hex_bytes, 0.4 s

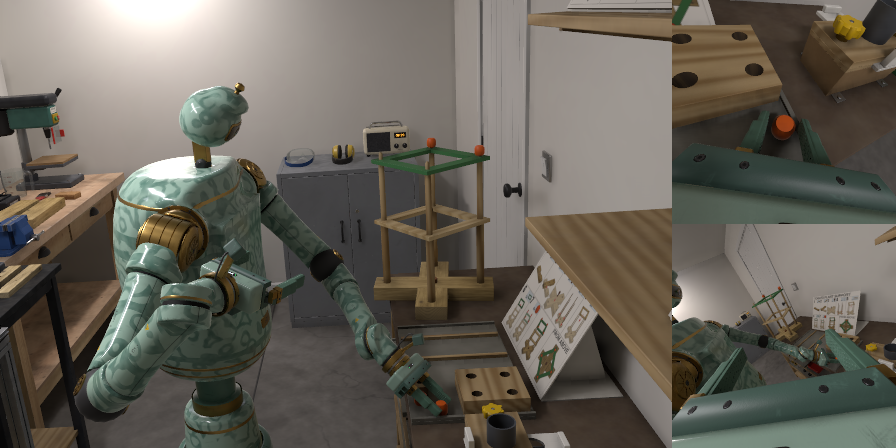R -144 424 1127, 52 7 85, 82 23 -52, 110. L 178 879 1390, 68 58 -44, -55 0 -84, 42. Base. Camera 911, -2 30 95, 100 7 0

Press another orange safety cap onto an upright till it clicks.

80080080080080080000084F7FB7C1800800800FF3800800800
